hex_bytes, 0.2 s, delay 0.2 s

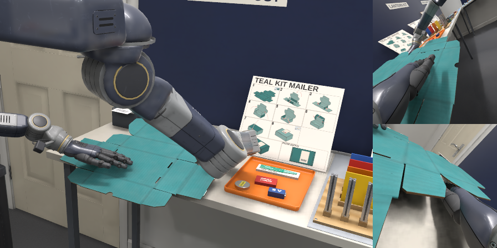R 66 577 1189, -24 93 28, -60 -37 71, 29, tips 56 104 75, 26 141 100, 4 153 102, -18 144 98, -40 122 87. L -237 564 1053, 36 93 -7, -93 36 -3, 28, tips 55 -104 74, 26 -140 101, 4 -153 102, -18 -145 98, -40 -123 85. Base. Camera 1344, 2 33 94, 100 -5 0

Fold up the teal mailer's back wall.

800800800800800800B6980080080080A81B7E88008008008008008008008008007DD86490F81380F7E6B5D80080080080080080080080080080080080080F817813800800800
